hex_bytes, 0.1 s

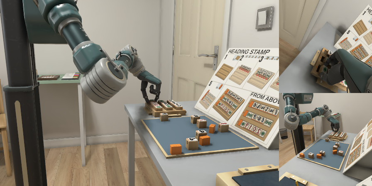R 55 222 940, 3 100 2, 98 -3 19, 11, tips 15 28 124, 15 64 125, 6 45 63, -10 42 56, -22 42 51. Base. Camera 263, 0 20 98, 100 0 0

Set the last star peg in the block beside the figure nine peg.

7F980280C81A808801FFF800800800800800800800800800800800800800800800800800800
